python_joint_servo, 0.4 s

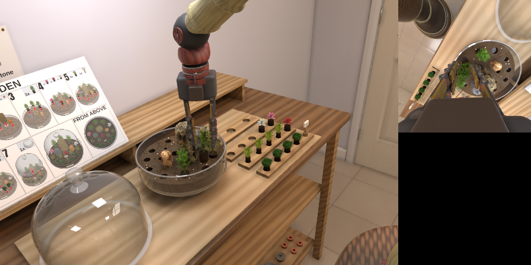R joints 26 8 27 90 0 55 -134, 537 -243 194, -1 1 -100, 95 31 0, 36. Torso joints 247. Camera 223 422 644, 38 -77 -51, -92 -39 -9
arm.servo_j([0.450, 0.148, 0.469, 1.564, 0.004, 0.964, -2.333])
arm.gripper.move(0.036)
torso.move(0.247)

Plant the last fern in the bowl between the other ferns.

arm.servo_j([0.450, 0.153, 0.475, 1.566, 0.003, 0.951, -2.330])
arm.gripper.move(0.030)
